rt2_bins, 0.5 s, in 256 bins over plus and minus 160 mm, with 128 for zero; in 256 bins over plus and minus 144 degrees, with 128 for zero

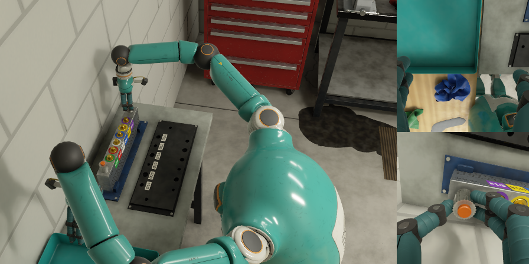R 605 -342 134, 0 1 -100, -29 96 1, 19, tips 0 -19 145, 12 17 146, -12 17 147. L 469 257 335, 0 0 -100, 0 -100 0, 126, tips 0 75 145, 12 -74 147, -12 -74 147. Base. Camera 42 757 1305, 17 -65 -74, -97 -24 -1

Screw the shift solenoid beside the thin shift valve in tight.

0 127 129 128 128 128 72 247 128 128 128 128 128 128 128 128 128 128 128 128 128 128 128 0 128 128 128 128 128 128 128 128 128 128 128 128
